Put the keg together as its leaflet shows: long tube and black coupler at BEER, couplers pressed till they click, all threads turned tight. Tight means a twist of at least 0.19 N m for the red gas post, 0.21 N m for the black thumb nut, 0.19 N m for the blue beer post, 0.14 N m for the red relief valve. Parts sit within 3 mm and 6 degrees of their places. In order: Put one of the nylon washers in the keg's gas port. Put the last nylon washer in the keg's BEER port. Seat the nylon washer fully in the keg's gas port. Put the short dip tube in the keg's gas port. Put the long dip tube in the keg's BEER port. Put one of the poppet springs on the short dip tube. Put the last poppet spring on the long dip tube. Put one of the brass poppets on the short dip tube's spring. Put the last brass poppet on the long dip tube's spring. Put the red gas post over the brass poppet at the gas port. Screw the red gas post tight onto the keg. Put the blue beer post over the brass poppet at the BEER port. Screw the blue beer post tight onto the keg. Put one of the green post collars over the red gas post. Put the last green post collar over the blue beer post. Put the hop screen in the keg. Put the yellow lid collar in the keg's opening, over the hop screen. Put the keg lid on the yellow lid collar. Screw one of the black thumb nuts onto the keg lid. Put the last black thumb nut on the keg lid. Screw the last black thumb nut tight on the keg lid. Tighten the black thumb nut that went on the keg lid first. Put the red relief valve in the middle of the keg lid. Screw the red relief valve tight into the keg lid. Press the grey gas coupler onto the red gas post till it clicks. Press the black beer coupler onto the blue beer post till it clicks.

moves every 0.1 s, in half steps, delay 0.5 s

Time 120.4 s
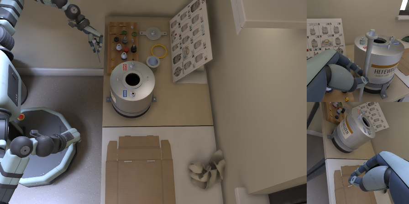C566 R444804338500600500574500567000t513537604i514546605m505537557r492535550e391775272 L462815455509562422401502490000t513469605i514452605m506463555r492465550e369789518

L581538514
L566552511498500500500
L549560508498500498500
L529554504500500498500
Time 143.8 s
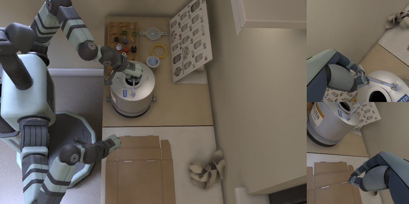C566 R482804333500600500574500567000t513537604i514546605m505537557r492535550e429774267 L505785398505600501400505496000t513469605i514453606m505462553r492464547e432730446

L496526501
hold
L498502502
hold
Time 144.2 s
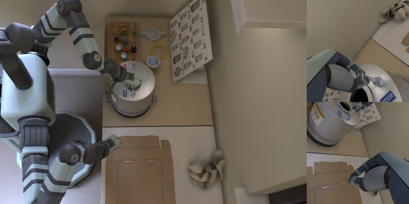C566 R483804332500600500574500567000t513537604i514546605m505537557r492535550e429774267 L504807398505600501400505496000t513469605i514453606m505462553r492464547e441737448

hold
L498500502
hold
hold
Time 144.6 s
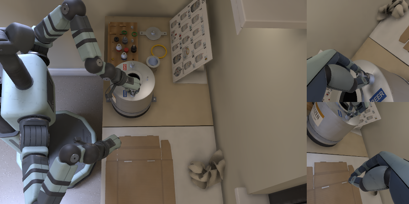C566 R482804332500600500574500567000t513537604i514546605m505537557r492535550e429775267 L504812398506600501400506496000t513469605i514453606m505462553r492464547e442738448

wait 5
Lt501494498i501506498
L498500500500498500500t500498499i500502499
Lt500501500i500499500
L496500501500498500500
L496500503t500501500i500499500
L498498502498498500500i500499500
L498490502t500504500i499496500
